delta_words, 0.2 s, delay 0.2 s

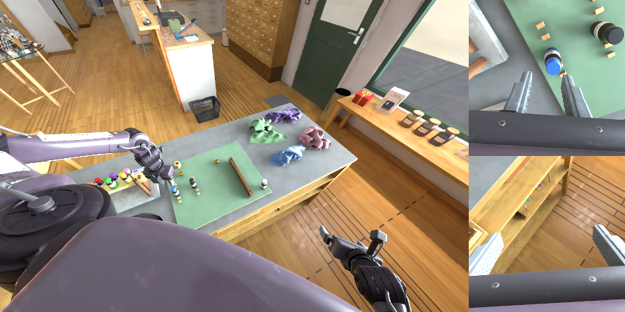R 369 602 106, 26 77 59, 91 0 -41, 110. L -315 658 347, 0 100 1, 100 0 -8, 36. Base. Camera 795, 0 79 61, 100 0 0

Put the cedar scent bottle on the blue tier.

R right 0 L right 10 down 5 near 5 tipaway 0 B500500500
